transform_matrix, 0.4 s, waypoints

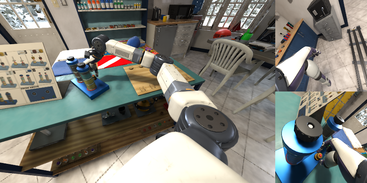R 668 -208 65, -4 6 -100, 87 50 0, 8, tips 2 31 124, 28 62 125, 7 45 69, -10 41 62, -22 40 56. L 100 731 167, 0 0 -100, 12 -99 0, 96, tips 15 12 123, 21 -106 124, 4 -106 125, -13 -107 122, -28 -104 102. Base. Head -45 44. Camera 108 -58 405, 51 -51 -69, -71 -71 0
right matrix: -0.500 0.865 -0.035 0.668 0.863 0.501 0.057 -0.208 0.067 -0.002 -0.998 0.065; gripper: 0.008; thumb: 0.002 0.031 0.124; index: 0.028 0.062 0.125; middle: 0.007 0.045 0.069; ring: -0.010 0.041 0.062; little: -0.022 0.040 0.056
left matrix: 0.992 0.124 -0.004 0.100 0.124 -0.992 -0.001 0.731 -0.004 0.000 -1.000 0.167; gripper: 0.096; thumb: 0.015 0.012 0.123; index: 0.021 -0.106 0.124; middle: 0.004 -0.106 0.125; ring: -0.013 -0.107 0.122; little: -0.028 -0.104 0.102
base: 0.000 0.000 0.000
head: -0.783 0.768

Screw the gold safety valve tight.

right matrix: -0.500 0.865 -0.035 0.668 0.864 0.501 0.057 -0.208 0.067 -0.002 -0.998 0.065; gripper: 0.000; thumb: 0.011 0.045 0.123; index: 0.023 0.048 0.122; middle: 0.007 0.045 0.068; little: -0.021 0.040 0.056
head: -0.780 0.768
